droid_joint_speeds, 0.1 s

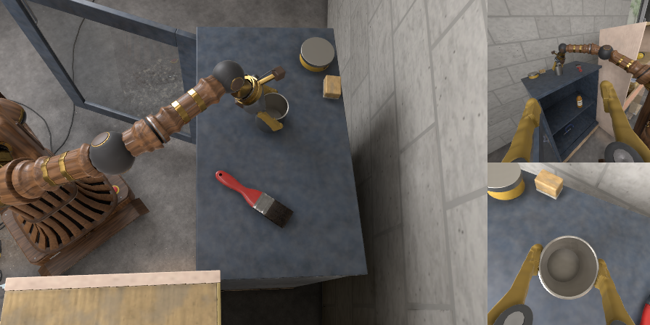R joints 125 33 45 42 -75 -66 -143, 679 -495 576, 49 -33 -80, -56 -83 0, 84. L joints 148 64 60 118 -1 -30 130, 401 109 726, 25 -96 -12, -95 -27 14, 100. Torso joints 306. Camera 262 -775 1492, 27 22 -94, 76 -64 7

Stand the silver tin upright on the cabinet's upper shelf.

[0.35, 0.16, 0.13, 0.51, -0.27, -0.24, 0.28, 0.23, 0.00, -0.01, 0.00, 0.00, 0.00, 0.00, 0.00, 0.00, 0.000]
